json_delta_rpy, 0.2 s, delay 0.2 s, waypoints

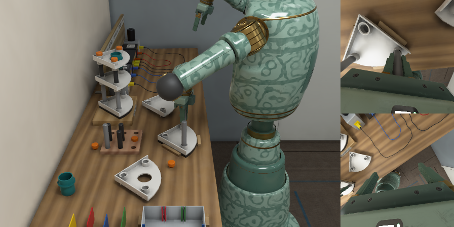R 418 -310 337, 27 0 -96, 0 -100 0, 110. L 304 180 72, 1 1 -100, 3 -100 -1, 19. Base. Camera -206 1451 850, 36 -80 -48, -91 -40 -2

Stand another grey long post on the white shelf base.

{"right": {"position": {"x": 0.6, "y": 0.6, "z": -0.3}, "rotation": {"roll": -0.1, "pitch": 1.0, "yaw": 0.0}}, "left": {"position": {"x": -0.9, "y": 1.8, "z": -17.8}, "rotation": {"roll": -0.6, "pitch": 0.7, "yaw": -0.2}, "grip": 0.36}, "base": {"forward": 0.1, "left": 0.0, "turn_left": 0.0}}
